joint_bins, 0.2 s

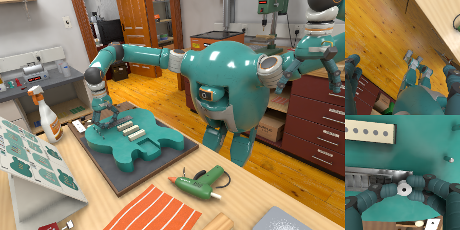R joints 116 85 -90 99 -76 83 -136, 515 -329 930, 0 0 -100, 99 -11 0, 11, tips 0 -15 129, 12 13 131, -12 13 131. L joints 84 124 -23 119 -47 110 -24, 287 380 1134, 0 1 -100, 50 -87 -1, 126, tips 0 75 145, 12 -74 147, -12 -74 147. Torso joints 406. Base. Camera 959 437 1397, -67 -57 -48, -60 79 -11

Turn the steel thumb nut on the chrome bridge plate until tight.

133 128 122 128 130 126 219 0 128 128 128 128 128 128 128 128 128 128 128 128 128 128 128 128 255 128 128 128 128 128 128 128 128 128 128 128 128 128
